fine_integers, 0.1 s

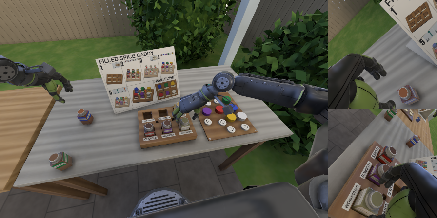R 405 -175 108, 7 1 -100, 3 100 1, 61, tips 15 8 125, 23 84 126, 6 85 125, -10 41 63, -22 40 56. L 544 317 211, -1 0 -100, -100 8 1, 50, tips 16 -17 124, 23 -81 126, 6 -83 125, -10 -40 64, -21 -39 59. Base. Head -11 50. Camera 99 -14 571, 63 -12 -77, -19 -98 0
40466,-17470,10770,511,30700,104,6120,1521,837,12464,2338,8436,12562,598,8478,12536,-994,4059,6290,-2194,4025,5581,54443,31682,21091,21267,-23059,-80,5014,1569,-1712,12411,2322,-8142,12553,583,-8310,12485,-1012,-4043,6443,-2135,-3884,5867,0,0,0,-1896,8727

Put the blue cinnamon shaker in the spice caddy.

40674,-20492,13476,920,30872,128,6059,1516,907,12468,2334,8439,12561,595,8481,12537,-1001,4073,6468,-2094,3925,5881,55560,32161,16054,20955,-23327,-86,6402,1529,-701,12440,2357,-8660,12554,684,-8592,12521,-1014,-4048,6631,-2135,-3884,5967,1,-3,1,-1866,8726
